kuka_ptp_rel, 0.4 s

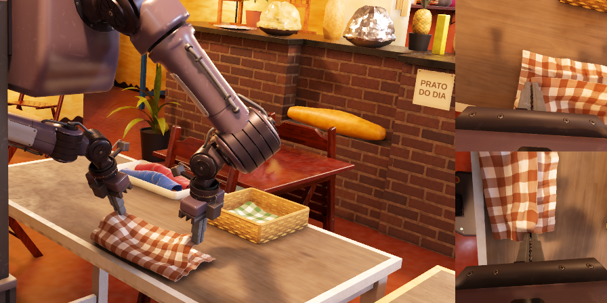R joints 29 34 -63 90 -55 -41 16, 408 -84 85, 13 19 -97, 98 12 15, 2. L joints -23 20 -27 106 20 -54 22, 380 174 84, 45 5 -89, 12 -99 0, 2. Torso joints 937. Base. Camera -607 -1050 667, 73 64 -25, 67 -73 8

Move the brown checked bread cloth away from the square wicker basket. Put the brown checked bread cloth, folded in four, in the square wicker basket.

R: PTP_REL {A1 3.77, A2 -6.31, A3 0.44, A4 -12.54, A5 -3.80, A6 3.87, A7 -2.34}
R: GRIP(2.8)
L: PTP_REL {A1 4.84, A2 -4.69, A3 4.73, A4 -6.61, A5 -8.30, A6 -3.19, A7 0.99}
L: GRIP(2.9)
